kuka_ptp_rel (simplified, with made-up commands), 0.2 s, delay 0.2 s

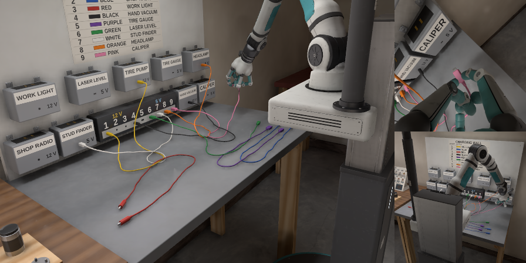R joints 33 29 112 -118 -17 -80, 611 -279 145, 55 -5 -83, -82 16 -55, 39, tips 0 28 99, 14 -2 146, 16 22 109, -16 22 108, -11 -1 144. Torso joints 752. Base. Camera -279 1069 526, 60 -71 -36, -78 -63 -5

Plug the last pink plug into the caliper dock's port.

PTP_REL {A1 -1.51, A2 5.39, A3 -5.45, A4 0.06, A5 0.77, A6 0.76}
GRIP(38.9)
